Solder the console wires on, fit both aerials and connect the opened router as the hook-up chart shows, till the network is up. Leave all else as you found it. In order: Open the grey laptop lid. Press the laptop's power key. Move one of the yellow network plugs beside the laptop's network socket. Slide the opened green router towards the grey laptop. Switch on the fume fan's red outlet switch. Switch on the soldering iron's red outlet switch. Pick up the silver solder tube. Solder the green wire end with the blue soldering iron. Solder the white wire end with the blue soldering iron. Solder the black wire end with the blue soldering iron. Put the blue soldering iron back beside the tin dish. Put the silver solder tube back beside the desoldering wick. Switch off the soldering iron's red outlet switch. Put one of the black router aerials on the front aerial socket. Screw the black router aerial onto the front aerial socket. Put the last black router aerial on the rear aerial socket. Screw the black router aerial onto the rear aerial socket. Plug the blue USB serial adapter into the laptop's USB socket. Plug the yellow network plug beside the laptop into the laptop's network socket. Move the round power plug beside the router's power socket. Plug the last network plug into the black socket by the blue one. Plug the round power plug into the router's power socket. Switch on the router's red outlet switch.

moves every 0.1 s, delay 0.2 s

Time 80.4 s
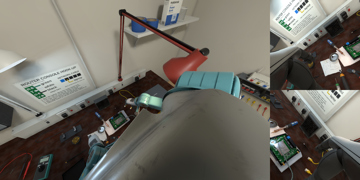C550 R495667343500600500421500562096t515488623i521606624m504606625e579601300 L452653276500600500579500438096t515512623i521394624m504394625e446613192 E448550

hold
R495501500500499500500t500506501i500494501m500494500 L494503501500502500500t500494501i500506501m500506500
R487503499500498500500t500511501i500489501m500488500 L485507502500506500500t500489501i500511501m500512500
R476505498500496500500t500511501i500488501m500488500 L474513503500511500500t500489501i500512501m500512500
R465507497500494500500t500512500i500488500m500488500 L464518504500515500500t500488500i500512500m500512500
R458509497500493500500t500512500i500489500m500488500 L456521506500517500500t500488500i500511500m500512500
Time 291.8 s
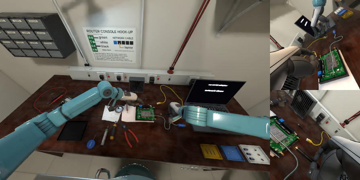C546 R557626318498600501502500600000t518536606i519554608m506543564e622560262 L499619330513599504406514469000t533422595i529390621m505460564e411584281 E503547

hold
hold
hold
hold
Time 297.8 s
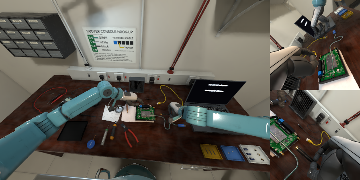C546 R557626318498600500502500600000t518536606i519554608m506541564e622560262 L499619330513599504406514469000t533422595i529390621m505460564e411584281 E503547

hold
hold
hold
hold
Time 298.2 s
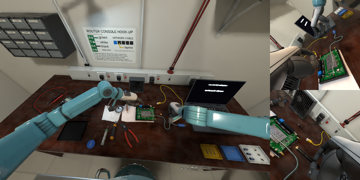C546 R557626318498600501502500600000t518536606i519554608m506541564e622560262 L499619330513599504406514469000t533422595i529390621m505460564e411584281 E503547

hold
hold
hold
hold
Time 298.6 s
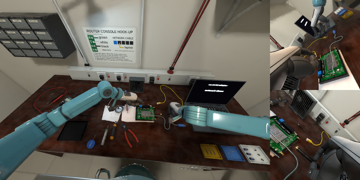C546 R557626318498600501502500600000t518536606i519554608m506541564e622560262 L499619330513599504406514469000t533422595i529390621m505460564e411584281 E503547

hold
hold
hold
R500510500 L502510500
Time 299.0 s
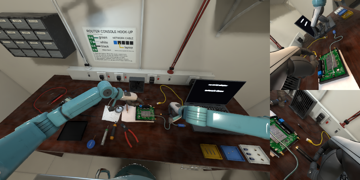C546 R557626318498600500502500600000t518536606i519554608m506541564e622560262 L499619330513599504406514469000t533422595i529390621m505460564e411584281 E503547

R500521500500501500500 L504522501500501500500
R499531500 L505531501
R498534500 L504533501
R497530499 L503530500
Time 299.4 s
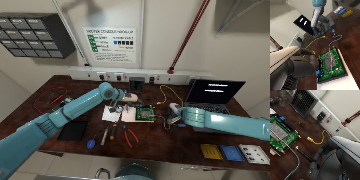C546 R557632318498600500503500600000t518536606i519554608m506541564e621564262 L500625330513599504406514469000t533422595i529390621m505460564e413586280 E503547

R498522499 L501526500
R499512500 L500520500
R500504500 L500516500
L500512500
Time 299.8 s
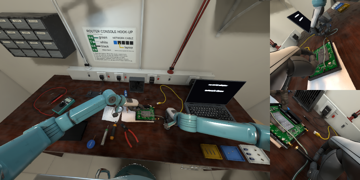C547 R556643317498600500503500600000t518536606i519554608m506541564e618569262 L501637330513599504406514470000t533422595i529390621m505460564e416589278 E503547

L500508500
R500500500 L500504500
hold
hold
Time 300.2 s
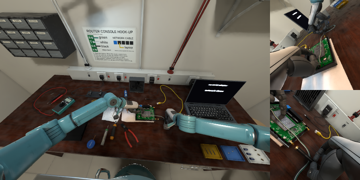C546 R556643317498600501503500600000t518536606i519554608m506541564e618569262 L501641330514599504406514470000t533422595i529390621m505460564e417590277 E503547

Li499501501
hold
hold
hold
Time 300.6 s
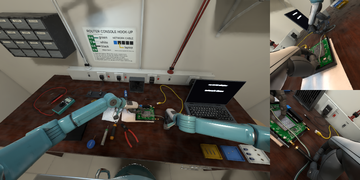C546 R556643318498600501503500600000t518536606i519554608m506541564e618569262 L501641330514599504406515470000t533422595i529389621m505460564e417590277 E503547

hold
hold
hold
Li500501500
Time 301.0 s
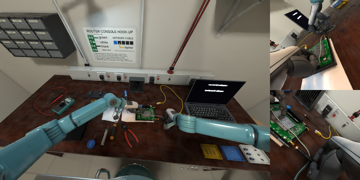C546 R556643318498600501503500600000t518536606i519554608m506541564e618569262 L501641330514599504406515470000t533422595i529390621m505460564e417591277 E503547

hold
Li500502500
hold
hold
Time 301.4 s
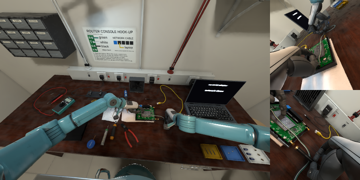C546 R556643318498600501503500600000t518536606i519554608m506541564e618569262 L501641330514599504406515470000t533422595i529390621m505460564e417591277 E503547

hold
Li499502501
Li499503501
hold
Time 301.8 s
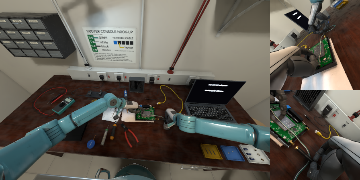C546 R556643318498600501503500600000t518536606i519554608m506541564e618569262 L501641330514599504406515470000t533422595i529390621m505460564e417591277 E503547

hold
Li500503502
hold
Li500502502
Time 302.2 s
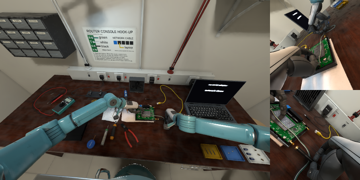C546 R556643318498600501503500600000t518536606i519554608m506541564e618569262 L501641330514599504406515470000t533422595i528391621m505460564e417591277 E503547

Li500501501
hold
R498499500501501500500 Li499503501
R496499500e498499504
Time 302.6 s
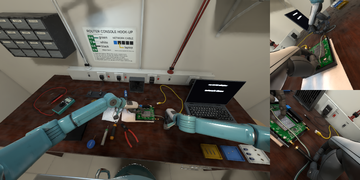C546 R556643318498600501503500600000t518536606i519554608m506541564e618569262 L501641331514599504406515470000t533422595i529390622m505460564e417591277 E503547

hold
Li500502500
R499500500
R498500500 Li500500499
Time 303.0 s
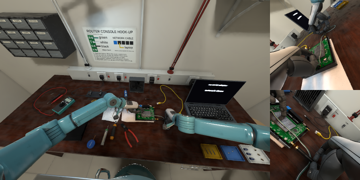C546 R555643318498600501504499600000t518536606i519554608m506541564e618569263 L501641331514599504406515470000t533422595i529391622m505460564e417590277 E503547

R498500500
R498500500
hold
R499500500 Li499502501
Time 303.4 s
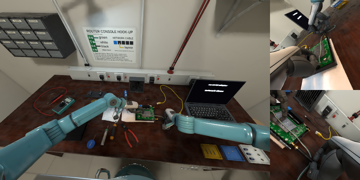C546 R554643317498600501504499600000t518536606i519554608m506541564e617569263 L501641330514599504406515470000t533422595i529390621m505460564e417591277 E503547

R499501501
R499500501 Li499503501
R499500501 Li500502501
R499499501
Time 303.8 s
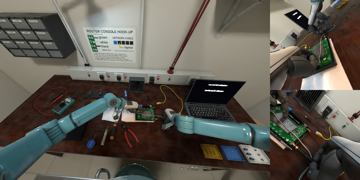C546 R554643318498600501504499600000t518536606i519554608m506541564e617569264 L501641330514599504406515470000t533422595i528390621m505460564e417591277 E503547

R499499500 Li500502501
Li500502501
R498500500
hold
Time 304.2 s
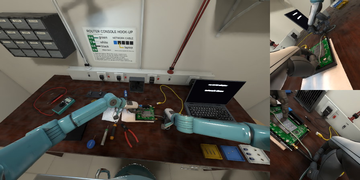C546 R553643318497600501504499600000t518536606i519554608m506541564e617569264 L501641330514599504406515470000t533422595i529390621m505460564e417591277 E503547

R499500500
hold
Li500501501
hold
